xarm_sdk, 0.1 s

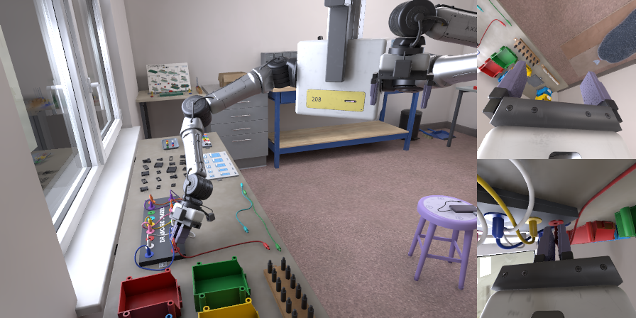R 641 -327 51, 62 -8 -78, 12 99 0, 10. L 429 221 482, 0 0 -100, 0 100 0, 94. Base. Camera 1225 250 634, -80 -47 -37, -49 87 -4
right.set_servo_cartesian([641.1, -326.7, 51.1, -179.7, 38.5, 173.3])
right.set_gripper_position(86)
left.set_servo_cartesian([429.2, 221.0, 482.4, -180.0, 0.0, -180.0])
left.set_gripper_position(850)
base.move(0.0, 0.0, 0.0)

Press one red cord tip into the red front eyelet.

right.set_servo_cartesian([642.0, -327.6, 51.2, -179.7, 38.6, 173.3])
right.set_gripper_position(0)
left.set_servo_cartesian([429.5, 220.6, 482.2, -180.0, 0.0, -180.0])
base.move(-0.1, -0.1, 0.0)
